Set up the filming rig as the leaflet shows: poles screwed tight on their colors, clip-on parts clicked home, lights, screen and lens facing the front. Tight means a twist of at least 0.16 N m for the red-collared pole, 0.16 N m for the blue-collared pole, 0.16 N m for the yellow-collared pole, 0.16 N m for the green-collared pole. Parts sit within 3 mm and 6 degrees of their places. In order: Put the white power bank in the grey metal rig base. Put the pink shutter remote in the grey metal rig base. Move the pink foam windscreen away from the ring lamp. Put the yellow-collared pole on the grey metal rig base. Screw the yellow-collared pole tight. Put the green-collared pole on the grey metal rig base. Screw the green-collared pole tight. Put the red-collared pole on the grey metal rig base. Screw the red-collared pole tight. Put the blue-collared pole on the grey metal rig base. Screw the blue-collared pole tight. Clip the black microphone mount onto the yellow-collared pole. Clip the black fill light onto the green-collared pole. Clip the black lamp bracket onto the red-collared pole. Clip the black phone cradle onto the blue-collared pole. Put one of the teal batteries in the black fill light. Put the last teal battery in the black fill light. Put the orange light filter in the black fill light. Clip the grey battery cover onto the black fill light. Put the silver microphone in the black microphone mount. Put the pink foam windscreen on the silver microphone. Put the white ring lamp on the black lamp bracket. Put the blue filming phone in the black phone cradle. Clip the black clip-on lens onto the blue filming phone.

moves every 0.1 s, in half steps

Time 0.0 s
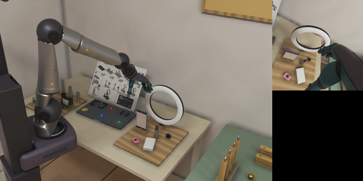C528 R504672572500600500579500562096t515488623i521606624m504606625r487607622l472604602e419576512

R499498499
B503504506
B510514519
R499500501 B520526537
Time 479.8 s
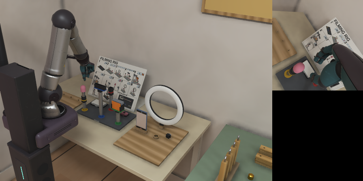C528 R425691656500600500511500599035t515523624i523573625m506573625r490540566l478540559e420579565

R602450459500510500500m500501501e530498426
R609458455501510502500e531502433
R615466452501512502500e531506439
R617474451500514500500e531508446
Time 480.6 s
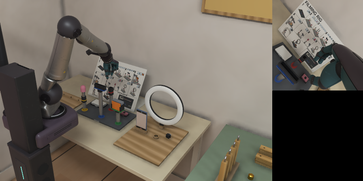C528 R464680640500600500526500596040t515519624i524574625m506574626r490540566l478540559e430581545

R617480451500516500500
R615480452500518500500
R615480452499518498500
R613478453499518498500
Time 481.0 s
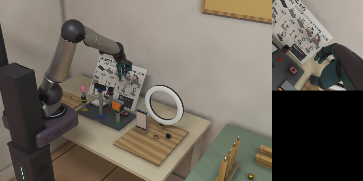C528 R484677632500600500536500593040t515519624i524574625m506574626r490540566l478540559e435583540

R615478452499516498500
R615478452500516500500
R615480452500516500500
R615480452500516500500
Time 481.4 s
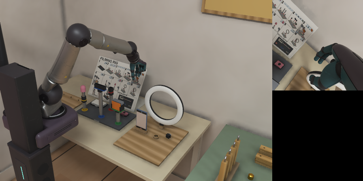C528 R504673624500600500545500589040t515519624i524574625m506574626r490540566l478540559e440587537

R616480454499516498500
R616478454499516498500
R609480455500514500500e547534491
R606482457500512500500
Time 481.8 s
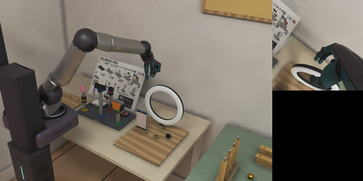C528 R524670616499600500553500585040t515519624i524574625m506574626r490540566l478540559e448591536

R596488459500510500500
R585492465499508498500
R572502470499506498500
R559510474501504497500
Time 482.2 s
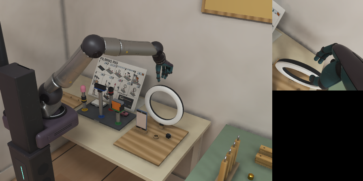C528 R539669610500600500557500582040t515519624i524574625m506574626r490540566l478540559e456598535

R540518482
R523520488
R511516495500502500500
hold
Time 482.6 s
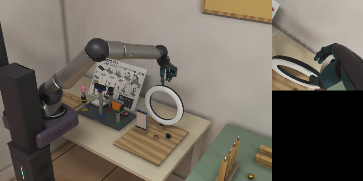C528 R544673608500600500557500582040t515519624i524574625m506574626r490540566l478540559e459601535

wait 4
R496498500
hold
hold
R496496500
hold
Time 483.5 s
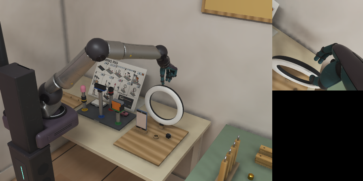C528 R544673609500600500558500582040t515519624i524574625m506574626r490540566l478540559e459601535

hold
hold
R497514499499498498500
R497532499
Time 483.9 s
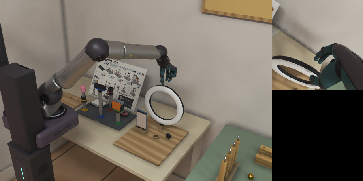C528 R544674609500600500557500582040t515519624i524574625m506574626r490540566l478540559e459601535

R497548499
R497552499
R497546499
R497536499
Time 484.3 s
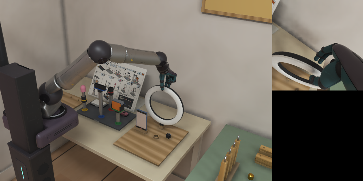C528 R544682609500600500557500582040t515519624i524574625m506574626r490540566l478540559e462604535

R496522500
hold
hold
Rt500505500i500496500m500494499
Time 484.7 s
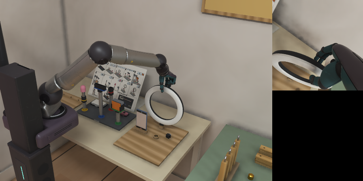C528 R543684609500600500557500582039t515520624i524574625m506573626r490540566l478540559e462604535

hold
Ri500496500m500494499
Rt500503500i500496500m500495500
Rt500503500i500496500
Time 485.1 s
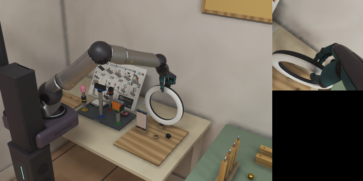C528 R543684609500600500557500582027t515525624i524569625m506566625r490540566l478540559e462604535

Ri500496500m500496500
Rt500503500i500496500m500495500
Rt500503500i500496500
Rt500499500i500496500m500501500
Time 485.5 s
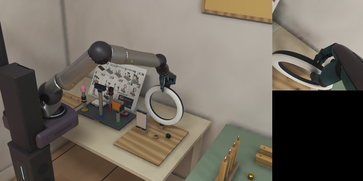C528 R543684609500600500557500582022t515526624i524564625m507562626r490540566l478540559e462604535

Ri500496500
Rt500501500i500501500m500499500
Rt500511498i499497499m500494498r500500498l501500499
Rt501520495i499494498m499490497r500500497l501500498
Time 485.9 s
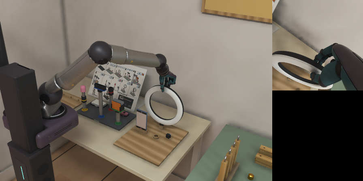C528 R543684609500600500557500582020t515527624i523563625m507562625r490540565l479540559e462604535

Rt502524493i499489497m499488495r500500497l501500497
R497496499t502522493r500500497
R497490499t502522493i498489496m499487495r500500497l500500498
R497484499r500500497l500500498
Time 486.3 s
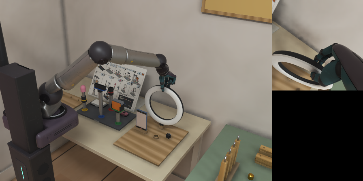C528 R543684609500600500557500582019t515528624i523562625m506561625r490540562l479540556e462604535

R499470498r500500497l500500498
R497460499
R497452499m500489495r500501497l500501498
R497450499
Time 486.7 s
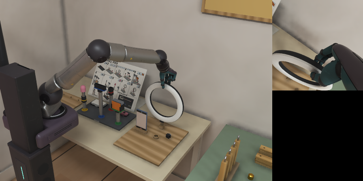C528 R543678609500600500557500582019t515528624i523562625m506561626r490540558l478540553e461603535

R497454499
R497462499i499490497r500501498l500501498
R497476499
hold
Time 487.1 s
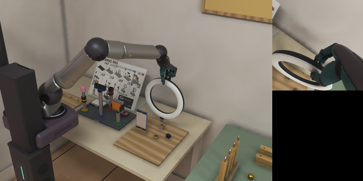C528 R544673609500600500557500582019t515528624i523562625m506561626r490541556l478542551e459601535

Rr499502499
hold
hold
R488484506
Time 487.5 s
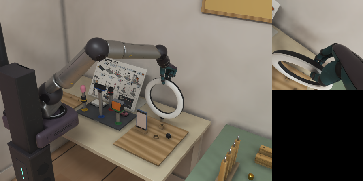C528 R544672609500600500557500582019t515528624i523562625m506561626r490543556l478542551e459601536

R473472514e487488500
R455462526500498500500e475476504
R440460536
R423456547
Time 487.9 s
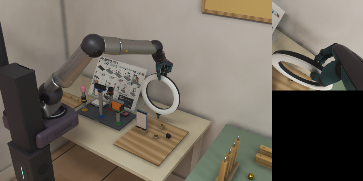C528 R536667613500600500556500583019t515528624i523562625m506561626r490543556l478542551e455597536

R409454556
R401452560501498502500
R396450565
R396450565
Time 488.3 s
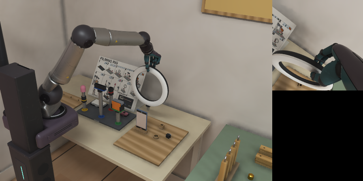C528 R520659624500600500556500583019t515528624i523562625m506561626r490543556l478542551e445589540

R396450565500498500500
R395450563
R395450563499496503500e444472522
R393450564e447476520
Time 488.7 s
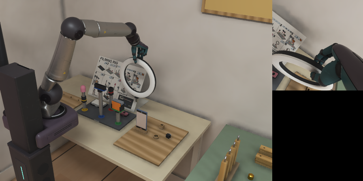C528 R504652634500600500555500584019t516528624i523562625m506561626r490543556l478542551e433582545

R395452563t501523492
R395452563500498500500
R397452562500498500500
R401452560
